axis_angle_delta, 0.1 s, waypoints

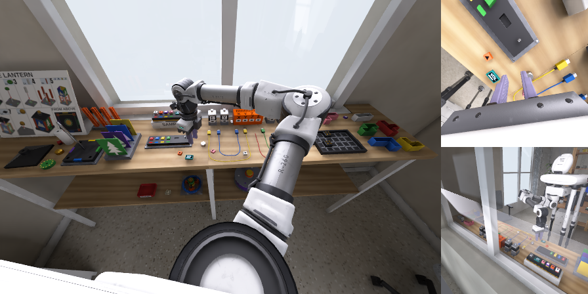R 693 207 65, 0 1 -100, 97 -25 -1, 27. Base. Camera 248 12 526, 66 10 -74, 16 -99 0

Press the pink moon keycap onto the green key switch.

position: -0.5 -4.9 -0.5; rotation: -0.05 0.04 -1.00 7.7
